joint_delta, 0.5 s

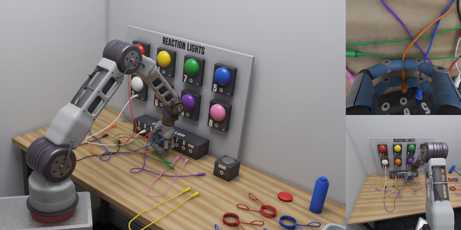R joints 57 38 98 22 47 -111, 680 -448 25, 21 17 -96, 76 59 27, 0, tips 19 -5 129, 18 5 130, -18 11 128, -18 -11 128. Torso joints 301. Base. Camera -925 -73 893, 89 -24 -39, -23 -97 8

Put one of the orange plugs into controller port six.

R500505492499499501500t500519485i500471473m500472477r500528477 B500500500
